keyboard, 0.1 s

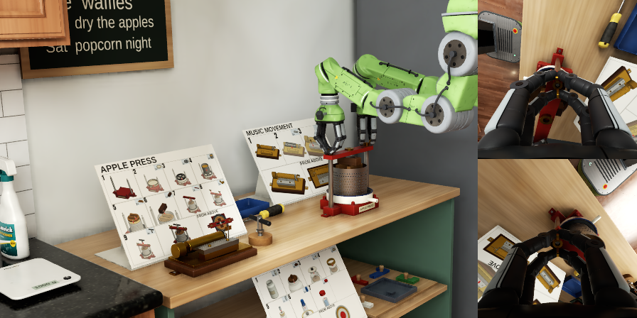R 430 371 2203, 0 100 0, -1 0 -100, 0, tips 18 -6 146, 18 7 146, -18 7 146, -18 -6 145. L 285 372 2064, 0 100 0, -84 0 54, 0, tips 19 5 145, 18 -7 145, -18 -5 145, -18 8 146. Base. Camera 592, -1 19 98, 100 4 0

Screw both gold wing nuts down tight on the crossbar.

R> e12 L> e4 ring 0 0 -1
